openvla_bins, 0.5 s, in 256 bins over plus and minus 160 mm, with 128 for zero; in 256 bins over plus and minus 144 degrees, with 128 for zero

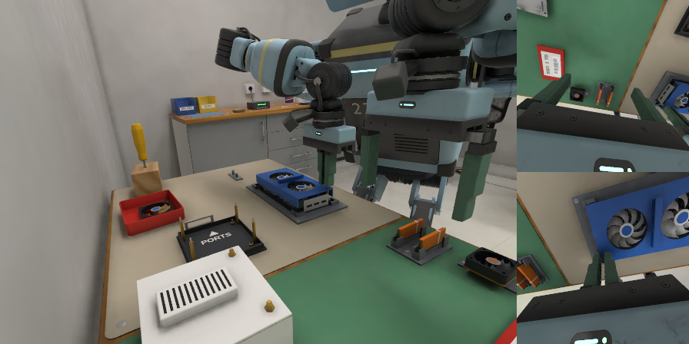R 152 17 572, 6 95 31, -46 -25 85, 8. L 189 23 321, 6 95 32, -46 -26 85, 110. Base. Camera 274, -6 -95 -32

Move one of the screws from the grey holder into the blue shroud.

128 135 130 128 128 128 1 128 128 128 128 128 128 255 128 128 128
